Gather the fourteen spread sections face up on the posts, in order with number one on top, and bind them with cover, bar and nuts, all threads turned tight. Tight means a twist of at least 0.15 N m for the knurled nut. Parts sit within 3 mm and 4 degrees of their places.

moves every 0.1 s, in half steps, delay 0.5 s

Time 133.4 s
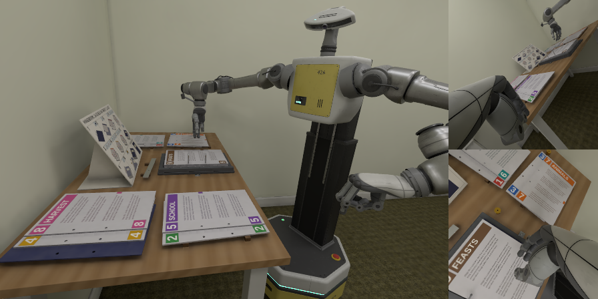C518 R465570532510576436490565575023t515531634i526570635m506570635r489544571e497511622 L579574373464593512588538471000t522453587i519449634m506453580r489457572e695512390

B547534452
B551536449
L500498503 B554538446
B555538446
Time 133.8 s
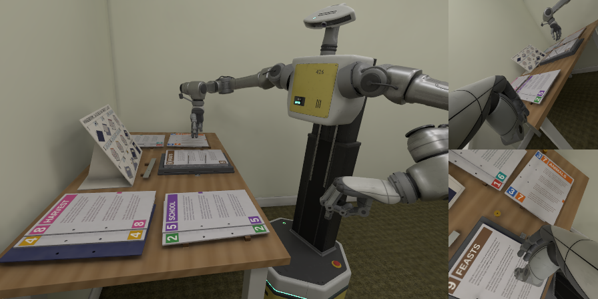C518 R461570531506576435496565576023t515531634i526570635m506570635r489544571e499511619 L563574364465593514586537465000t522453587i519449634m506453580r489457572e682512376

B553537447
B550535449
B546533454
B540529460
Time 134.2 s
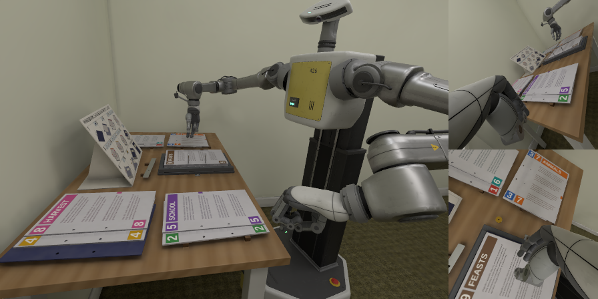C518 R453570531496576435507565576023t515531634i526570635m506570635r489544571e504511613 L530574351468593519580537452000t522453587i519449634m506453580r489457572e651512346

B533524466
B525519474
B517513482
B509506491
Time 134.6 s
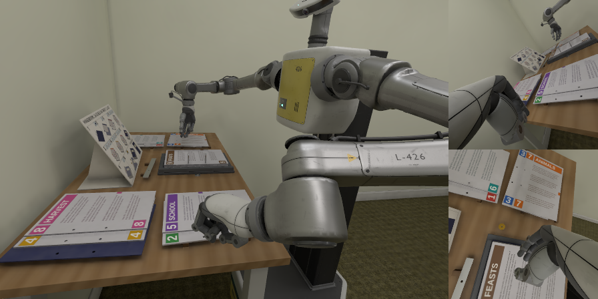C518 R445570532486576437519565574023t515531634i526570635m506570635r489544571e509511605 L492575342472593524571537440000t522453587i519449634m506453580r489457572e610511317

hold
hold
hold
hold
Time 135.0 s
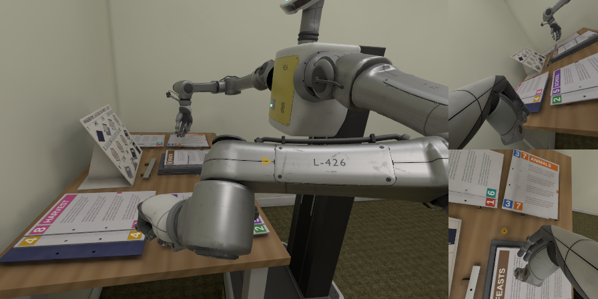C518 R440571533480576438526565572023t515531634i526570635m506570635r489544571e511511599 L469575339474593527565537434000t522453587i519449634m506453580r489457572e582511303

R491502473501498498500 L488498506500498500500
R482502445503496500500 L476496514500496500500
R473502421504494501500 L464492520500496500500
R471504407506494499500 L456492524500494500500
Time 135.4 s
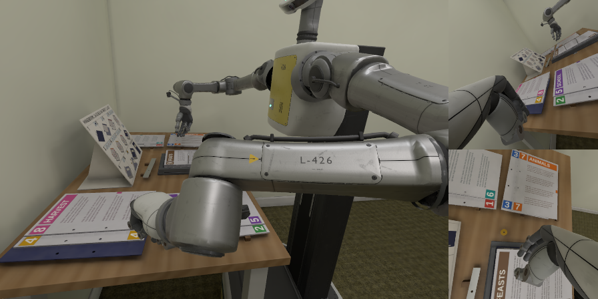C518 R441570534479576438526565571023t515531634i526570635m506570635r489544571e511511599 L467574340474593527564537433000t522453587i519449634m506453580r489457572e577511301

R472502399504492498500 L452492529499492502500
R475502399504492498500 L451492533499492502500
R475502399506492499500 L452494536499492502500
R475502399504492501500 L450496537500490500500
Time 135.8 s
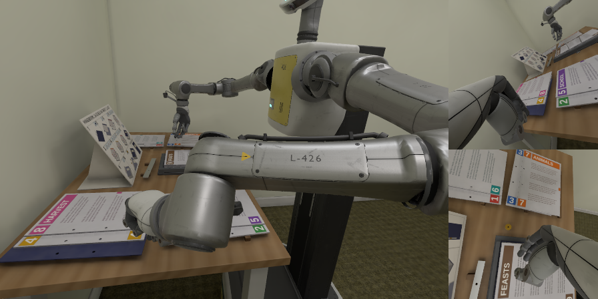C518 R438571526481577439525564573023t515531634i526570635m506570635r489544571e506514595 L463574342474593526566537434000t522453587i519449634m506453580r489457572e575511301

R473502398503494500500 L451498540500490500500
R475504399503494500500 L453500544499492502500
R475504399503492500500e447516405 L454504546499492502500
R476504398502492501500 L456506544499492502500
